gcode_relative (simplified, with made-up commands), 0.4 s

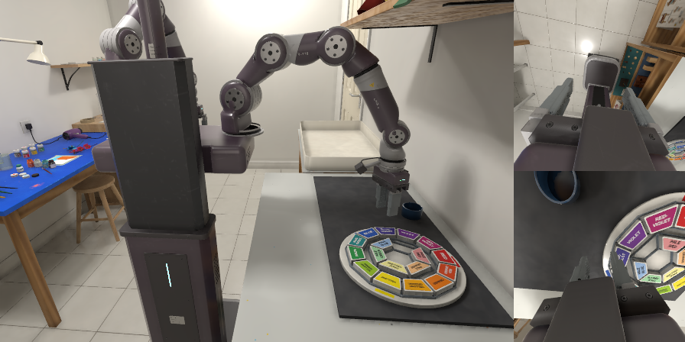R -33 -620 903, -1 -3 -100, -94 -34 2, 41. L 343 70 1023, 0 0 -100, 0 -100 0, 94. Base. Camera -816 -339 1342, 92 11 -38, 11 -99 -4

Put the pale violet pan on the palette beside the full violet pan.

T1 G91 G1 X112.2 Y-33.4 Z-0.6 A-2.5 B0.1 C-9.8 S40.7
T2 G91 G1 X0.3 Y0.1 Z-0.1
